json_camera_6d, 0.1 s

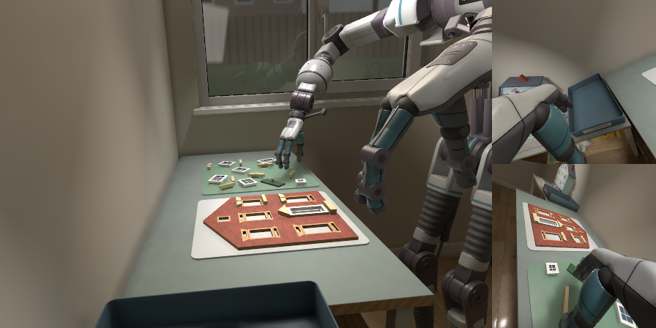R 184 -12 1327, 5 97 26, -63 23 -74, 91, tips 21 4 153, 30 113 155, 5 117 154. L 206 23 396, 5 96 26, 95 -12 28, 119, tips 21 13 152, 30 -130 154, 6 -130 154. Base. Camera 418, -5 -96 -26
{"right": {"position": [0.184, -0.012, 1.327], "rotation": [0.774, 0.129, -0.621, -0.632, 0.228, -0.741], "gripper": 0.091, "thumb": [0.021, 0.004, 0.153], "index": [0.030, 0.113, 0.155], "middle": [0.005, 0.117, 0.154]}, "left": {"position": [0.206, 0.023, 0.396], "rotation": [-0.304, -0.237, 0.923, 0.952, -0.122, 0.282], "gripper": 0.119, "thumb": [0.021, 0.013, 0.152], "index": [0.030, -0.130, 0.154], "middle": [0.006, -0.130, 0.154]}, "base": [0.000, 0.000, 0.000]}

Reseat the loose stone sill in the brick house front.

{"right": {"position": [0.185, -0.011, 1.328], "rotation": [0.647, 0.167, -0.744, -0.761, 0.202, -0.617], "gripper": 0.072, "thumb": [0.021, 0.014, 0.153], "index": [0.030, 0.102, 0.155], "middle": [0.005, 0.106, 0.154]}, "left": {"position": [0.206, 0.024, 0.396], "rotation": [-0.303, -0.237, 0.923, 0.952, -0.122, 0.281], "gripper": 0.119, "thumb": [0.021, 0.013, 0.152], "index": [0.030, -0.130, 0.154], "middle": [0.006, -0.130, 0.154]}, "base": [0.000, 0.000, 0.000]}
